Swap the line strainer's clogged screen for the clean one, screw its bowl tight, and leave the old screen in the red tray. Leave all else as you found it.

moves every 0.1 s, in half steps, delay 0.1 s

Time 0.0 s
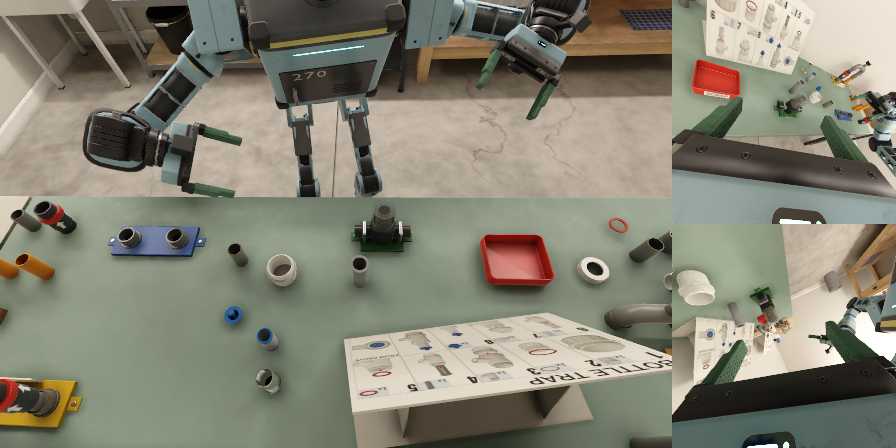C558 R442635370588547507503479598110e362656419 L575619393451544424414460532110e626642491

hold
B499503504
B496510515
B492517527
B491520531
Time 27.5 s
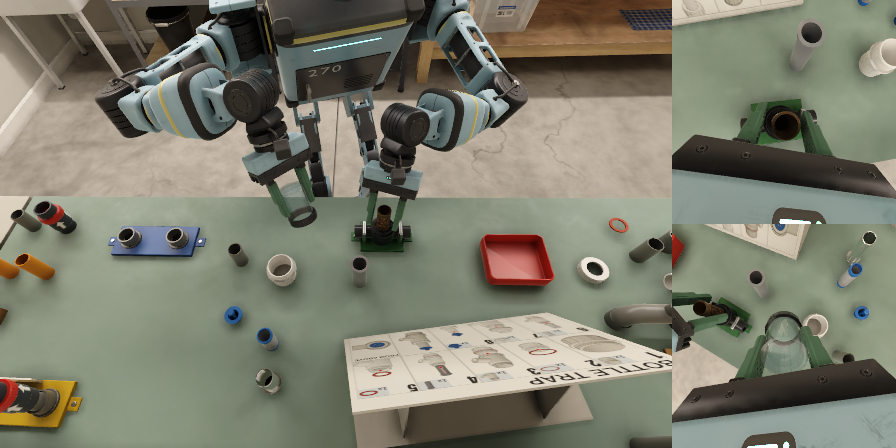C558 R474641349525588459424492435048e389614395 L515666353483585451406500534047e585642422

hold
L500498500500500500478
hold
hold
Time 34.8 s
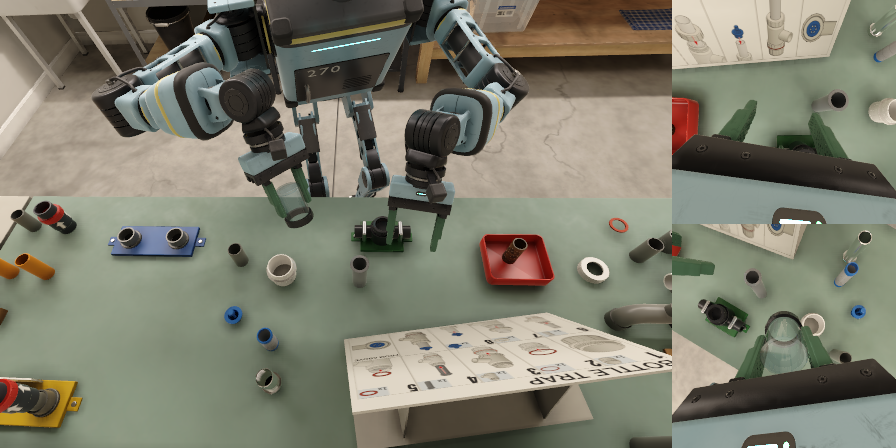C558 R471641348525588459423492436048e387614395 L526655333489584448402500521073e581633418

B517474477
B519470473
B521468471
B522467469
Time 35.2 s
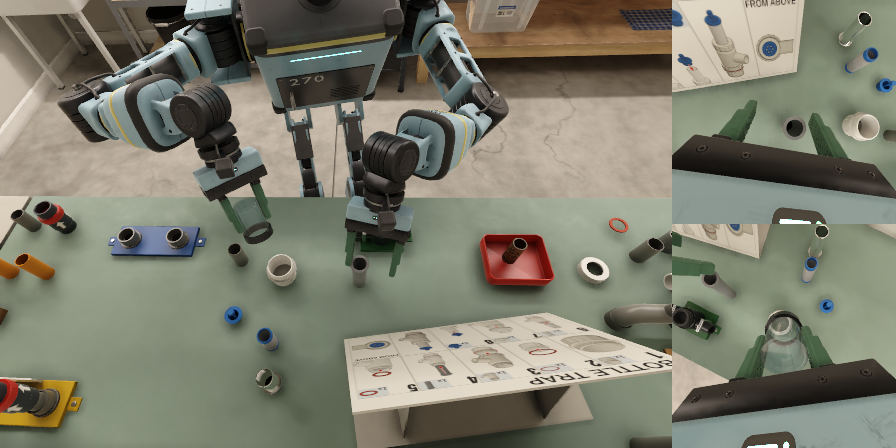C558 R449641339522588457419492442048e372614393 L504655320485585449404500528073e566633402

B522466469
B521467471
B519471474
B516476477
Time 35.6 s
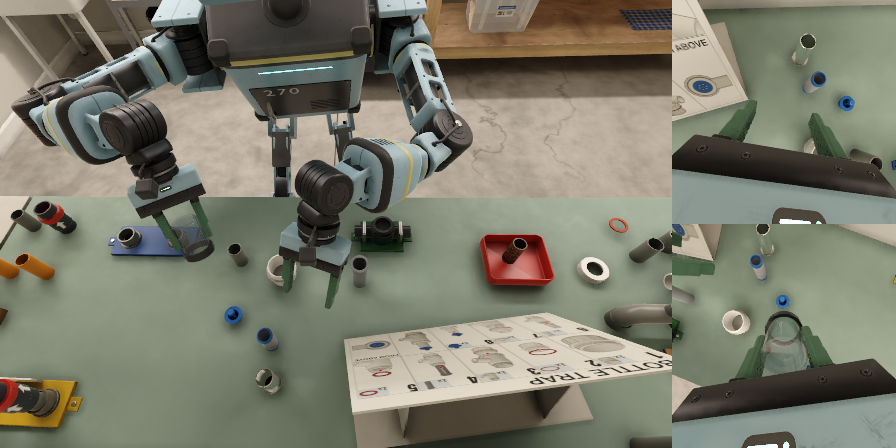C558 R422641331518588455414492450048e350614391 L475655307481585451407500537073e544633383

B513481482
B509487488
B504494494
hold
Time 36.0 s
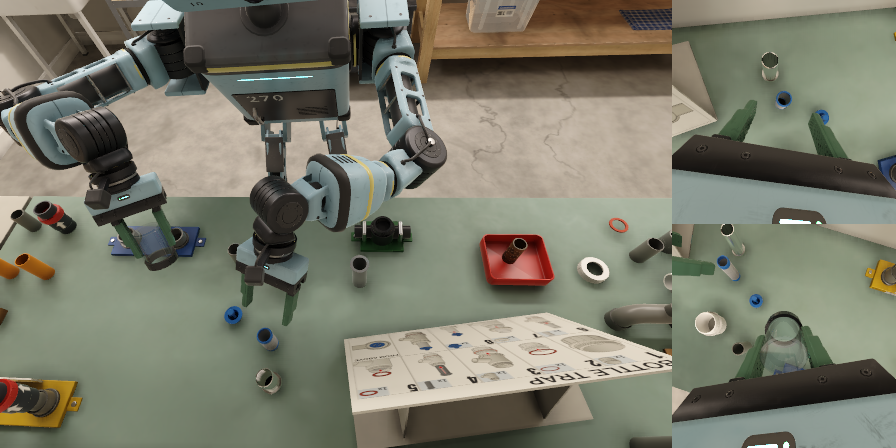C558 R408641327516588455412492454048e336614392 L459655301478585452409500541073e530633372

hold
hold
hold
hold
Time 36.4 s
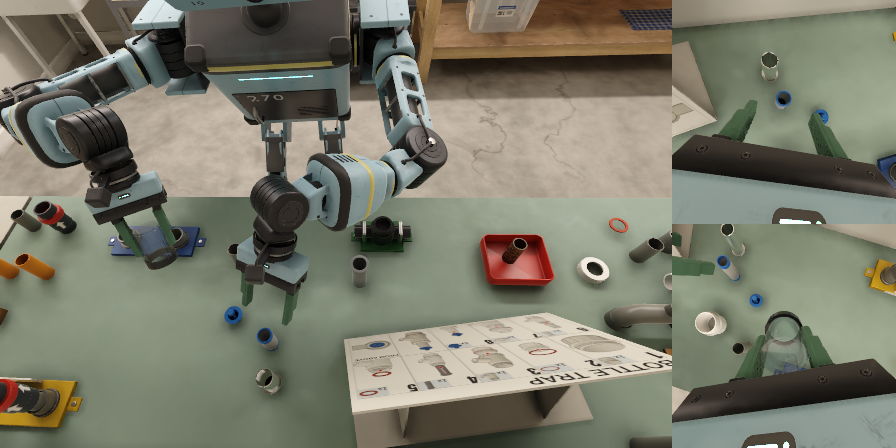C558 R408641328515588454412492454048e336614392 L460655302478585451409500541073e530633372

hold
L497530493500500500493
L492558486500500500486
L489568479
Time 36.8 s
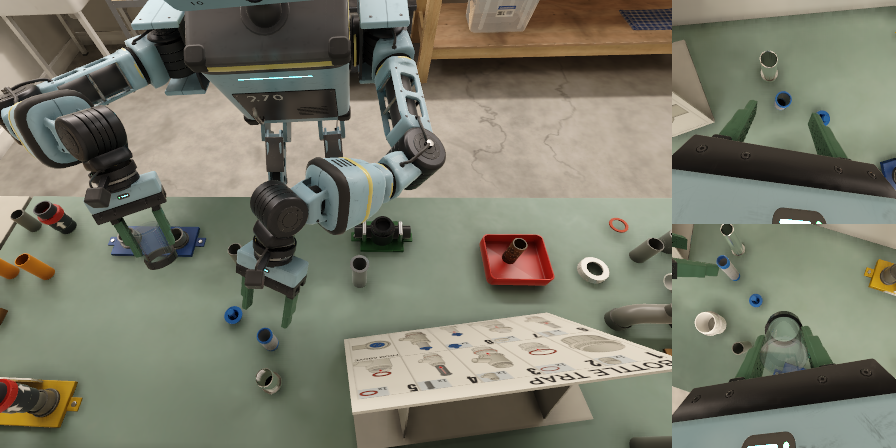C558 R408641328516588454412492454048e336614392 L459659300478585452409500541065e530634372

L489562475500500500493
L489556472
L486550473500500500494
L488544474
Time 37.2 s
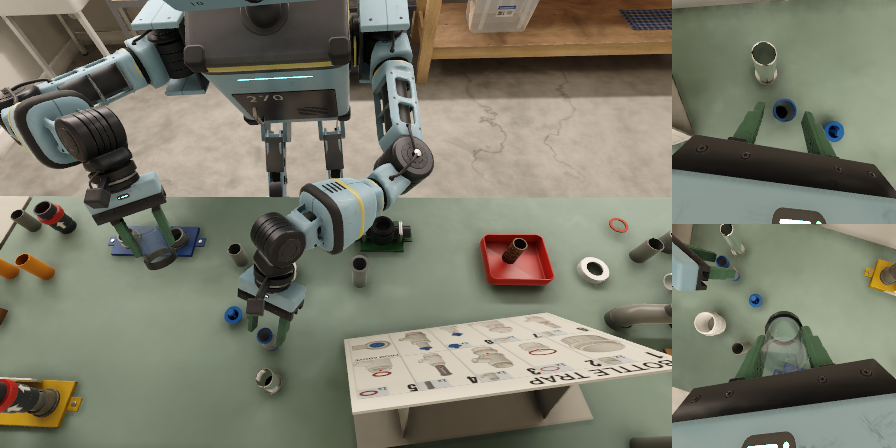C558 R408641328515588455412492454048e336614392 L456674294478585452409500541047e523640373

L490540478
L495524488
hold
L500498500
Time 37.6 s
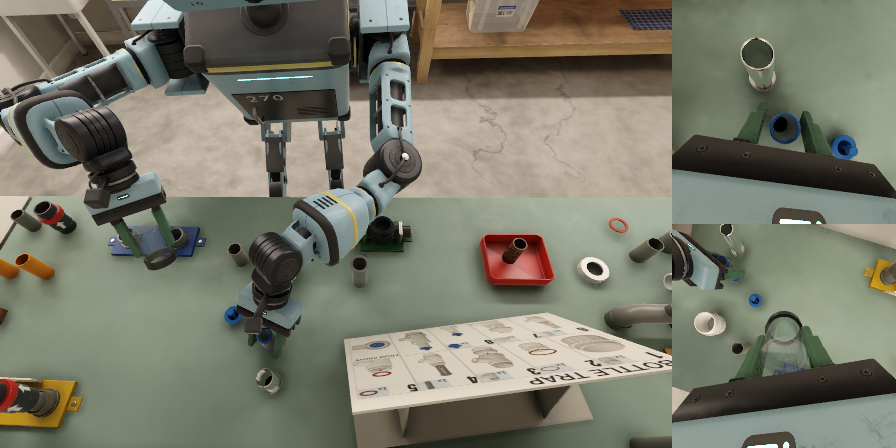C558 R408641328516588455412492454048e336614392 L455679291478585452409500541047e520642373

L500498500500500500478
hold
hold
L500500500
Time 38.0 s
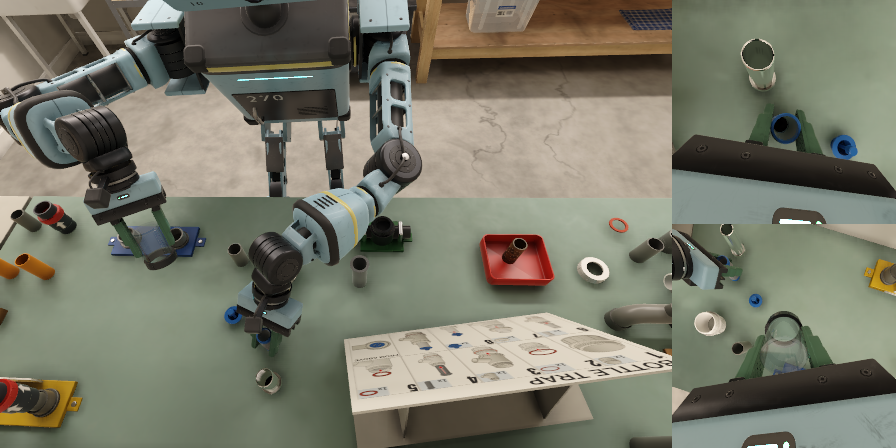C558 R408641328516588455412492454048e336614392 L455679291478585452409500541029e520642373

hold
L500500500500500500494
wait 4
L502500501
hold
hold
hold
L503476507500502500500
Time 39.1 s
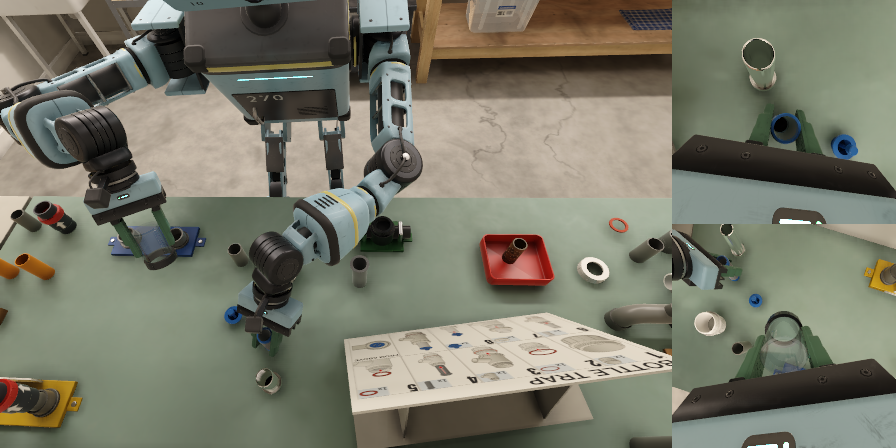C558 R408641328516588455412492454048e336614392 L455679291478585452409500541029e520642373

L507448516500504500500
L512428523500506500500
L509426531500506500500
L507430546500508500500
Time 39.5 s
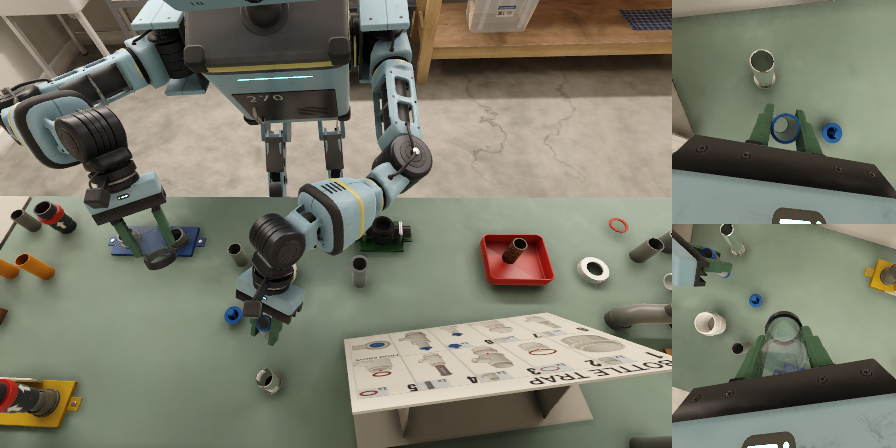C558 R408641328516588455412492454048e336614392 L457667295477585452410500544029e524639372

L503444565500508500500
L500468582500508500500
L496488593502508501500
L492498595503508499500
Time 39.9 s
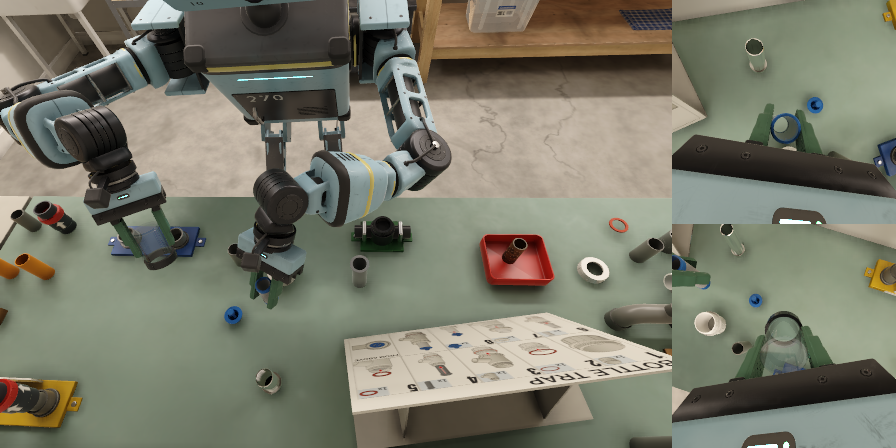C558 R408641328516588455412492454048e336614392 L457657310474584453413501549029e533636373

L492500591503506499500
L494502576502506501500
L496502554
L498502527
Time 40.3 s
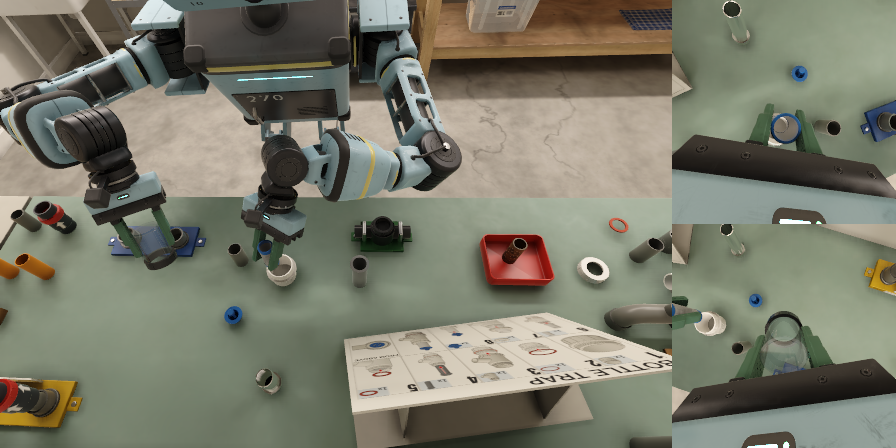C558 R408641328516588455412492454048e336614392 L455657329471584455416500554029e539640375

hold
L499502502501502498500
hold
hold
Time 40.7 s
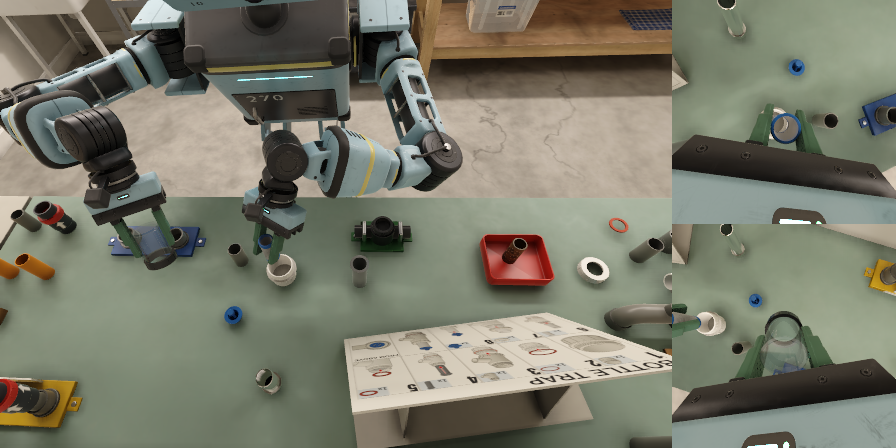C558 R408641328516588455412492454048e336614392 L455657330471585455416500554029e539640375

hold
B497504503
B493510509
L503498502 B488516516
B484522521
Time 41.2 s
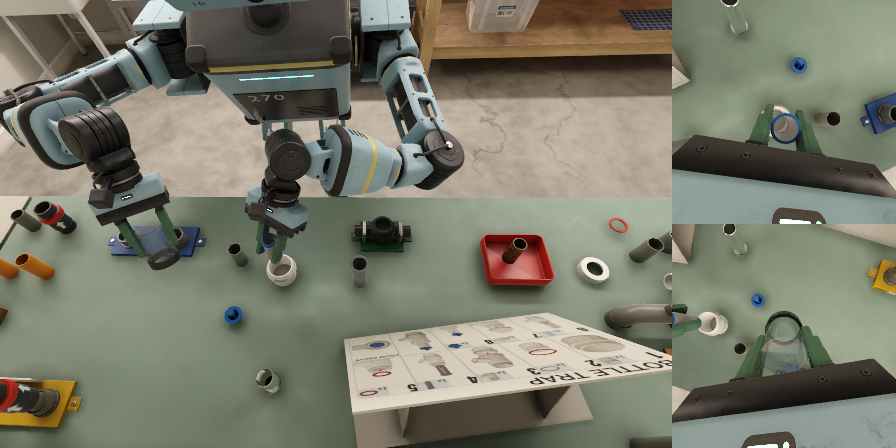C558 R413641329517588455412492452048e342614392 L460657332472585455415500553029e545640380

B481527525
B478530528
B476532531
B476533531
